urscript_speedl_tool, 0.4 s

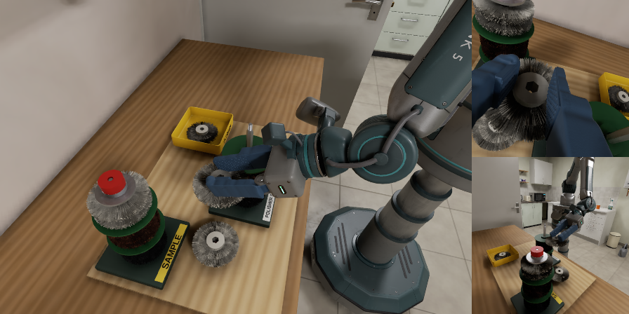R -19 363 309, -84 48 27, 29 -2 96, 33. Camera 1443, 1 74 67, 100 -1 0

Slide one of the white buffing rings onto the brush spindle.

speedl(in_tool([0.118, 0.148, -0.088, 0.08, 0.02, -0.04]), a=5)
rq_move(178)
